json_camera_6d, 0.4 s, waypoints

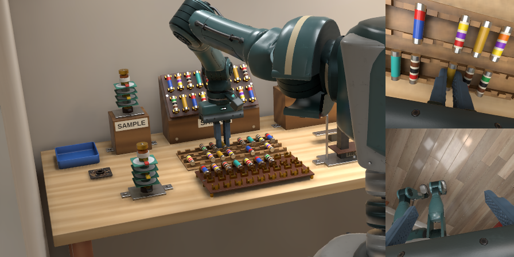R 777 -79 1133, 7 94 34, 87 11 -48, 110. L 81 41 1731, 7 94 33, -96 15 -23, 11. Base. Camera 648, -7 -94 -34
{"right": {"position": [0.777, -0.079, 1.133], "rotation": [0.493, -0.325, 0.807, 0.867, 0.113, -0.485], "gripper": 0.110}, "left": {"position": [0.081, 0.041, 1.731], "rotation": [0.265, 0.306, -0.915, -0.962, 0.153, -0.227], "gripper": 0.011}, "base": [0.000, 0.000, 0.000]}

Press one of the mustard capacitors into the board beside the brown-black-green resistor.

{"right": {"position": [0.777, -0.079, 1.133], "rotation": [0.493, -0.325, 0.807, 0.867, 0.113, -0.485], "gripper": 0.110}, "left": {"position": [0.080, 0.022, 1.724], "rotation": [0.257, 0.309, -0.916, -0.964, 0.145, -0.222], "gripper": 0.000}, "base": [0.000, 0.000, 0.000]}
